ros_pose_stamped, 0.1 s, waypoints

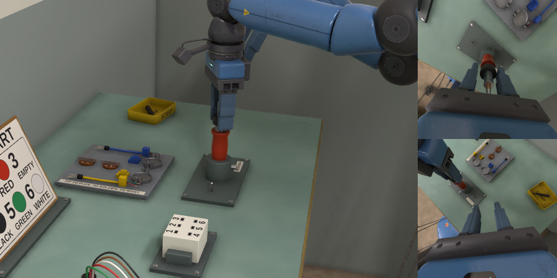R 411 -402 212, 52 26 -82, 46 -89 0, 32. L 492 -234 134, 0 0 -100, 2 -100 0, 42. Base. Camera 816 876 593, -24 -88 -40, -97 24 5
right_pose: {position: {x: 0.4111, y: -0.4017, z: 0.2116}, orientation: {x: -0.926, y: -0.223, z: -0.295, w: 0.070}}
right_gripper: {position: 0.0324}
left_pose: {position: {x: 0.4921, y: -0.2345, z: 0.1341}, orientation: {x: -1.000, y: -0.011, z: 0.002, w: 0.000}}
left_gripper: {position: 0.0419}
base: {forward: 0.0000, left: 0.0000, turn_left: 0.000}

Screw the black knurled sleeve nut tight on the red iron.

right_pose: {position: {x: 0.4110, y: -0.4019, z: 0.2115}, orientation: {x: -0.926, y: -0.223, z: -0.295, w: 0.070}}
left_pose: {position: {x: 0.4916, y: -0.2349, z: 0.1339}, orientation: {x: -0.946, y: -0.325, z: 0.002, w: 0.000}}
base: {forward: 0.0001, left: -0.0001, turn_left: 0.000}
